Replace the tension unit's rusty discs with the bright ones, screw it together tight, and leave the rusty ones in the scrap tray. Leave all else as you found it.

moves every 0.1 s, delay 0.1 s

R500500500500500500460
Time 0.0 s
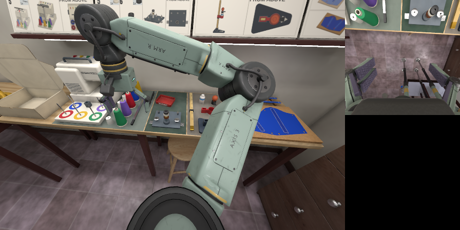C544 R458571328500600500600500494120e542539313

R505502505500505500460
R512505514500513500460
R520510522500518500460
R526513528500519500460
R528516531500519500460
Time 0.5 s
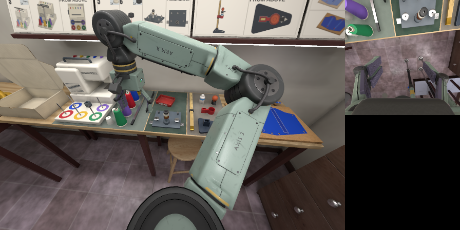C544 R465574335500600500597500474094e546540311

R528518531500519500460
R528520532501519500462
R528521531501519500500
R527523530501519500500
R526524528500519499500
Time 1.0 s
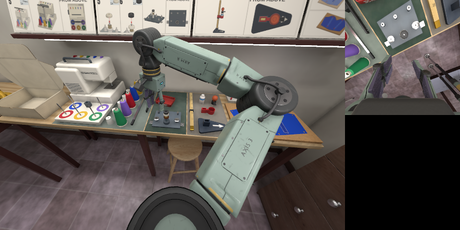C544 R480584352499600500581500441048e555545307

R521521524500519499500
R516517518501519500500
R509512510501514500500
R503507503
R500504500
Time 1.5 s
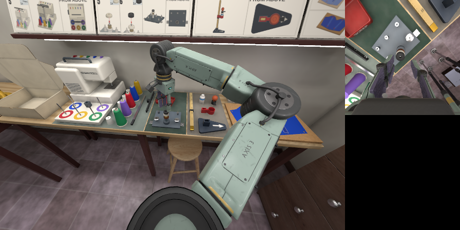C544 R489593362500600500560500420042e558549306

hold
hold
R500500500500504500500
R500500500500523500500
R500500500500543500500
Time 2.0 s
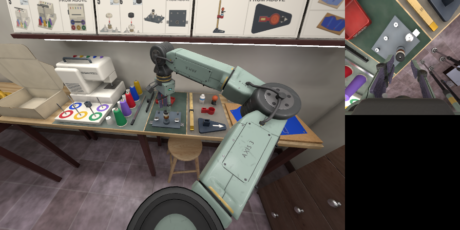C544 R489595362500600500554500416042e558549306

R500499500500552500500e499491496
R500500500500554500500e500494497
R500500500501554500500e501500499
R500500500501554500500e501500499
R500500500500554501500e501502500
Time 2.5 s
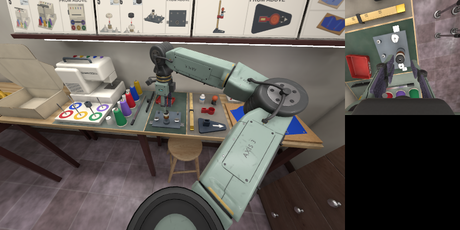C544 R489595362500600500460501408042e558545305

R500500500500554500500e500501500
R500500500500555500500e499497499
R500500500500554500500e500500500
R500500500500555500500e500500500
R500500500500553500500e501503501
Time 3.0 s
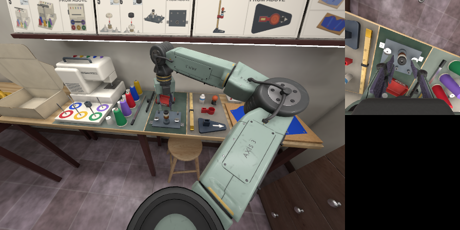C544 R489594362500600500401500485042e558545304

R500500500500554500500
R500500500500555500500e500500500
R500500500500554500500e500501500
R500500500500553500500e501504501
R500500500500555500500e500499500
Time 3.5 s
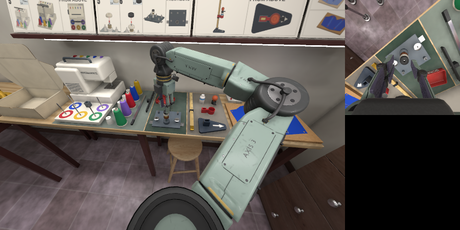C544 R489594362500600500435500576042e557545304

R500501501500552500500e500499500
R500505502500539500500e501507503
R500509504500526500500e501509504
R500512505500520500500
R500513504501519500500
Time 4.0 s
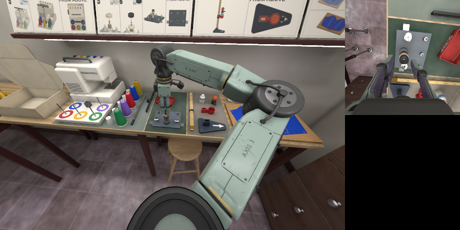C544 R489597363500600500504500600042e558547305

R500513502501519500500
R500512500500518500500
R500508500500511500500
R500504500
hold
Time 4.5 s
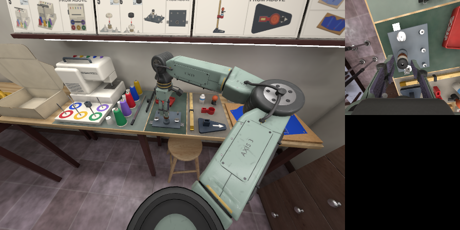C544 R489603364500600500532500595042e558546305

R500501500
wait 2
R500500500500500500460
R500500500500500500460
R500500500500500500460
R500500500500500500463
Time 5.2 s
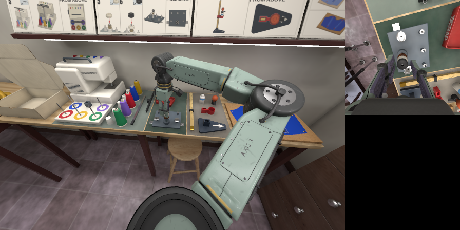C544 R489603364500600500532500595037e558547305

hold
hold
hold
hold
R500500500500496500500
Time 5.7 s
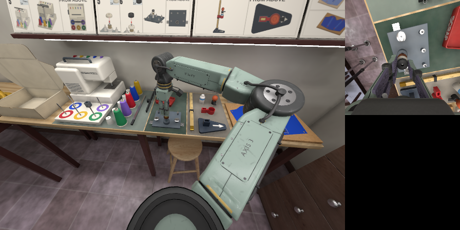C544 R489603364500600500532500595025e558547305

R500500500500477500500
R500500500500456500500
R500499500500447500500e503518506
R500500500500446500500
R500499500500444500500
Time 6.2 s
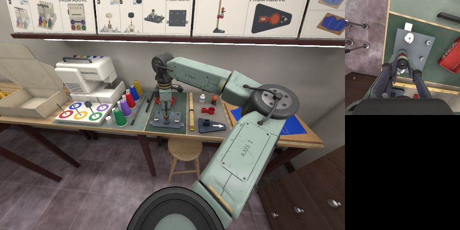C544 R489603364500600500479500598025e559551307

R500499500500446500500
R500499500500445500500
R500499500500445499500
R500499500500446499500e499500501
R500500500500444500500
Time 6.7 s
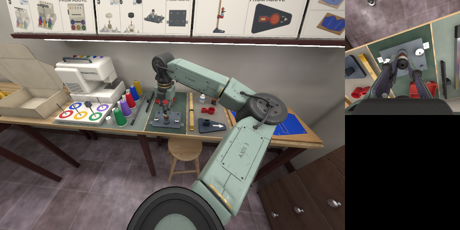C544 R489603364500600500405500532025e559559309

R500500500500444500500e500500500
R500500500500446500500e500494498
R500500500500445500500
R500499500500445500500e500504501
R500499500500445500500e499495499
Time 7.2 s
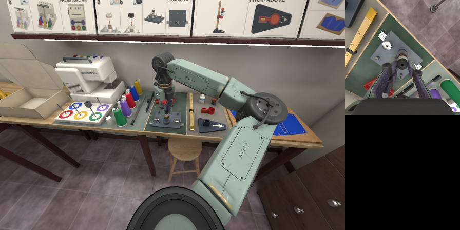C544 R489603364500600500425500434025e559559309

R500500500500444500500
R500500500501445500500e500503501
R500499500501446500500e500497499
R500499500501445500500
R500499500501444500500e500503501
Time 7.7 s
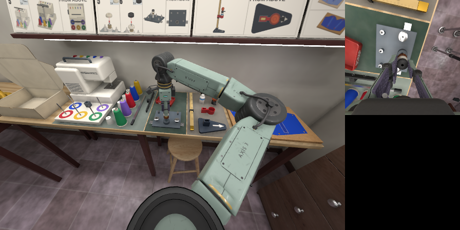C544 R489603364500600500518500402025e559558309

R500500500500446500500e500494498
R500499500500445500500
R500499500500446500500e500503501
R500499500500445500500e501497498
R500498500500445500500
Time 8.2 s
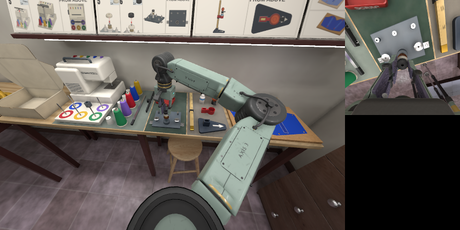C544 R489603364500600500594500466025e559559309

R500498500500446500500
R500497500501445500500
R500497500501448500500
R500497500500468500500
R500497500500489500500
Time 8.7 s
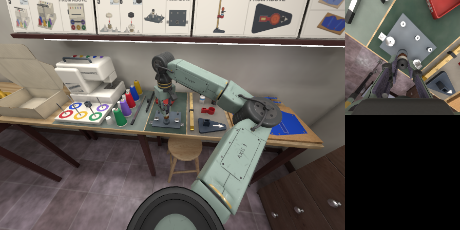C544 R489603364500600500578500563025e559563310

hold
hold
R500497500500501500510
hold
hold
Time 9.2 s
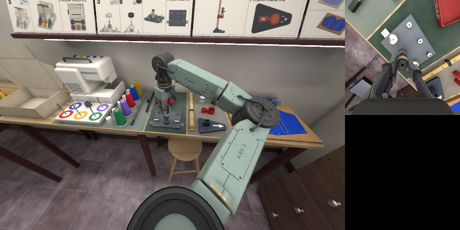C544 R489603364500600500572500570026e559563311

hold
R500501500500503500500
R500501500500521500500
R500501500500541500500e500487496
R500500500500551500500
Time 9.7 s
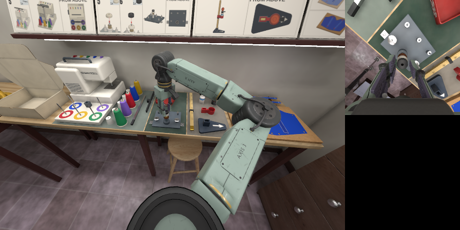C544 R489603364500600500580500560035e559562311

R500499499500551500500
R500500500500551500500
R500500500500551500500
R500500500500552501500
R500500500500552501500
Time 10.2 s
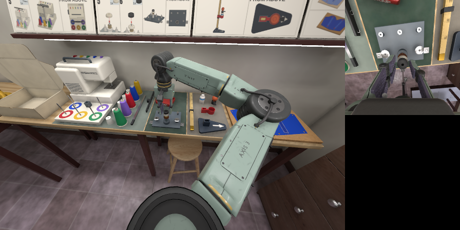C544 R489603364500600500597500478035e559554308

R500501500500551500500
R500500500500552500500
R500500500500551500500e501497498
R500500500500551500500
R500500500500551500500e500497498
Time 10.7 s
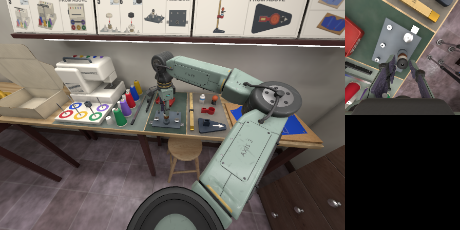C544 R489603364500600500526500404035e558549306

R500499500501551500500e502504500
R500500500500552501500
R500501500500552501500e500500500
R500500500500551500500e500502501
R500500500500551500500e500499500
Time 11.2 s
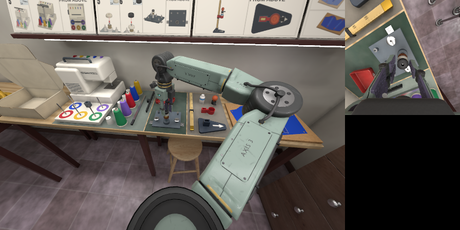C544 R489603364500600500435500424035e558548306

R500500500500552500500e500502501
R500500500500552500500
R500500500500551500500e500500500
R500500500500551500500e501503501
R500501500500551500500
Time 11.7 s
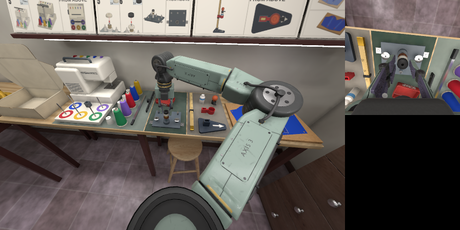C544 R489603364500600500401500511035e558548306

R500501500500552500500e500501500
R500499500500552500500e501503501
R500500500500551500500e500498499
R500500500500551500500e500501500
R500500500500552500500
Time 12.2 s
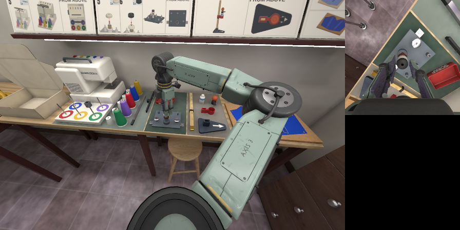C544 R489603364500600500452500588035e558548306

R500500500500551500500e498490497
R500500500500548500500
R500501500500530500500
R500500500500511500500
hold
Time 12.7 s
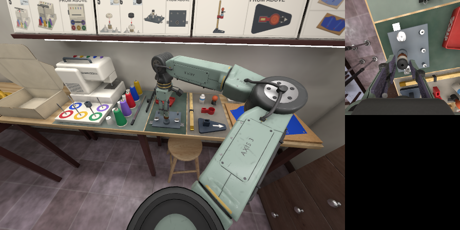C544 R489603364500600500534500594035e557544305

hold
R500500500500500500465
hold
hold
hold
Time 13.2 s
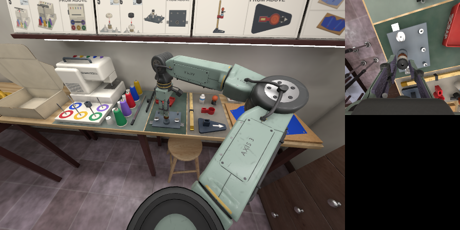C544 R489603364500600500536500593027e557544304

hold
hold
hold
hold
R500500500500489500500
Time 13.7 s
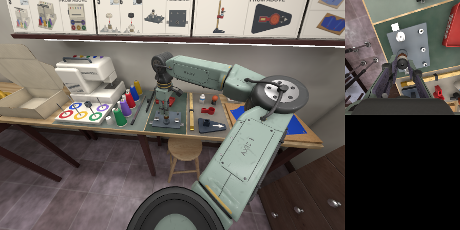C544 R489603364500600500535500593025e557544304

R500500500500468500500
R500500500500453500500
R500500500500448500500
R500500500500449500500
R500500500500449500500e502518506
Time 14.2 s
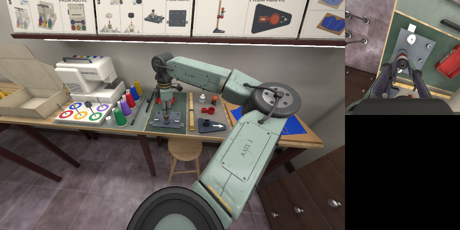C544 R489603364500600500467500594025e558549306

R500500500500448500500
R500500500500449500500
R500500500500449500500
R500500500500448500500
R500500500500449499500e500501501
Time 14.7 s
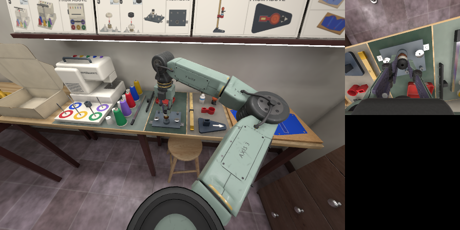C544 R489603364500600500406500535025e559557309

R500500500500448499500e500496499
R500500500500448500500
R500500500500450500500e500503501
R500500500500448500500e500497499
R500500500500448500500
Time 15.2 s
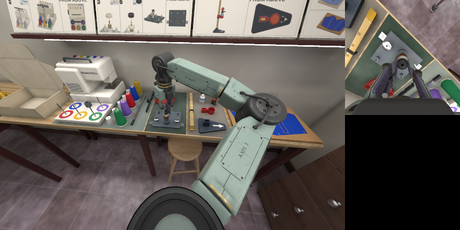C544 R489603364500600500424500434025e559558309

R500500500501449500500
R500500500501448500500e501497498
R500500500500448500500
R500500500500449500500e500503501
R500500500501448500500e500494498
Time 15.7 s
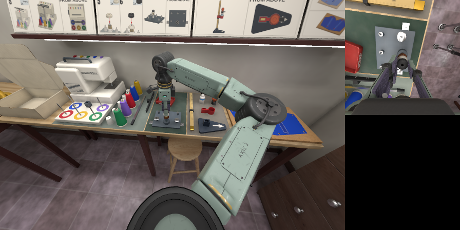C544 R489603364500600500512500401025e559558309

R500500500501450500500
R500500500500448500500
R500500500500449500500e500498499
R500500500500448500500e500492497
R500499500500448500500
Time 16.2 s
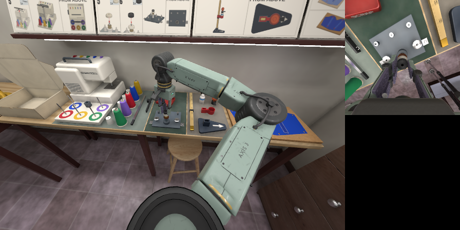C544 R489603364500600500588500453025e559558309

R500499500500449500500e500503501
R500499500500449500500e500496499
R500498500500449500500
R500498500500448500500
R500498500500461500500
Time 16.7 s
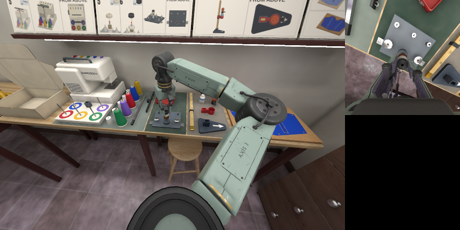C544 R489603364500600500588500547025e559558309

R500498500500482500500
R500498500500495500500
hold
hold
R500498500500500500510
hold
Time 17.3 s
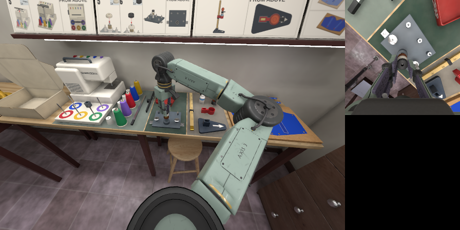C544 R489603364500600500573500568025e559561310

hold
hold
R500500500500512500500
R500500500500532500500
R500500499500546500500
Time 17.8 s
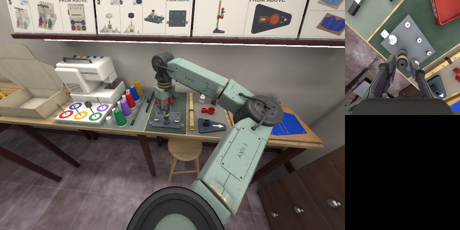C544 R489602364500600500578500563035e559560310

R500500500500551500500
R500500500500552500500
R501500500500552500500e499484494
R500501500500551500500
R500500500500551501500
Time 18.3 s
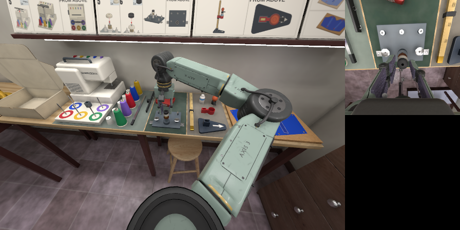C544 R489602364500600500597500476035e559553308

R500500500500550501500
R500500500500552500500e499494498
R500500500500552500500e500498499
R500500500500551500500e501501500
R500500500500552500500e501503501
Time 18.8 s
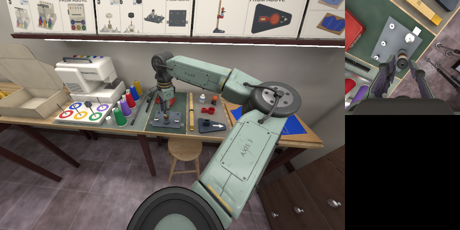C544 R489602364500600500535500406035e558548306

R499500500500551500500
R500501500500551500500e500501500
R500500500501551500500e501503500
R500500500500552500500
R500500500500551500500e501501500
